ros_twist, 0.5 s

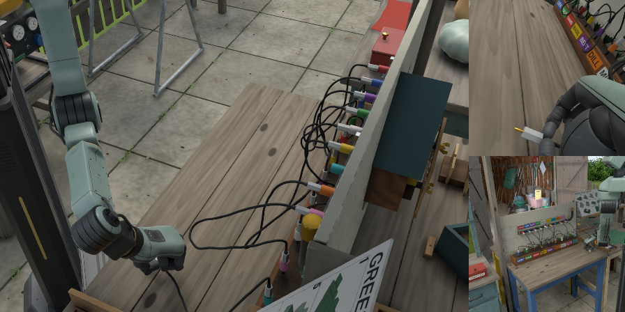R 202 -490 29, -2 2 -100, 97 24 -2, 0, tips 22 44 129, 26 63 131, 8 53 79, -14 51 70. Base. Camera 163 -1175 980, 21 70 -68, 96 -29 0

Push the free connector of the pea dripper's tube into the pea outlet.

twist: {linear: {x: -0.007, y: 0.012, z: 0.089}, angular: {x: -0.70, y: -0.17, z: -0.27}}
gripper: {position: 0.000}
thumb: {thumb_x: -0.003, thumb_y: -0.012, thumb_z: 0.006}
index: {index_x: -0.002, index_y: 0.011, index_z: 0.007}
middle: {middle_x: 0.000, middle_y: -0.002, middle_z: 0.006}
ring: {ring_x: 0.000, ring_y: -0.003, ring_z: 0.004}
cmd_vel: {linear: {x: 0.000, y: 0.000}, angular: {z: 0.000}}
